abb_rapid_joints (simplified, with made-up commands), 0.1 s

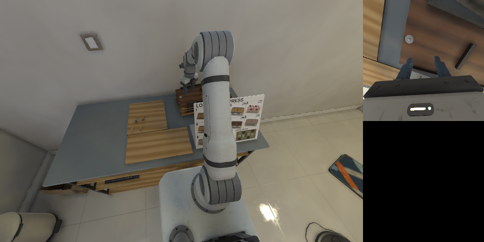R joints 3 40 86 0 54 -32, 669 -35 178, 0 0 -100, 49 -87 1, 52. Torso joints 482. Base. Head -10 53. Camera -4 137 755, 59 -11 -80, -18 -98 0
MoveAbsJ [3.2,39.9,85.5,-0.3,54.3,-32.1], v10, fine, tool0;
g_MoveTo 51.8;
Set_torso [482.1];
Set_base [0.0,0.0,0.0];
Set_head [-10.2,53.2];

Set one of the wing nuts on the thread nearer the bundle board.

MoveAbsJ [-2.8,38.4,88.5,0.1,52.9,-32.8], v400, fine, tool0;
Set_base [0.1,0.0,0.0];
